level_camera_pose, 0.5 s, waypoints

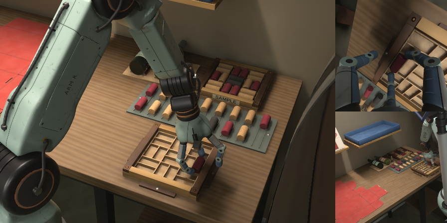R 121 874 884, 31 94 -14, -86 34 39, 67, tips 0 -42 146, 36 22 146, -36 21 146. Base. Camera 915, 2 62 78, 100 -3 0
R530719471531594486414534539067t500500500i500500500m500500500 B500500500

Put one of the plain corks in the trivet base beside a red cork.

R530714476531594486414534538068m499500500
